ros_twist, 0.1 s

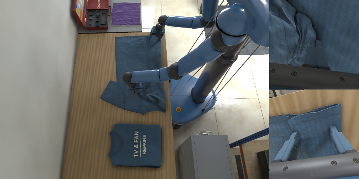R 329 -289 27, 24 0 -97, -97 0 -24, 70. L 458 174 36, -31 0 -95, 95 0 -31, 2. Base. Camera 449 789 1499, 3 -39 -92, -100 1 -3

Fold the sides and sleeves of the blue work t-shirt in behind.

right_twist: {linear: {x: 0.000, y: 0.000, z: 0.000}, angular: {x: 0.00, y: 0.00, z: 0.00}}
right_gripper: {position: 0.070}
left_twist: {linear: {x: -0.022, y: -0.001, z: 0.091}, angular: {x: 0.00, y: -0.15, z: 0.00}}
left_gripper: {position: 0.000}
cmd_vel: {linear: {x: 0.000, y: 0.000}, angular: {z: 0.00}}
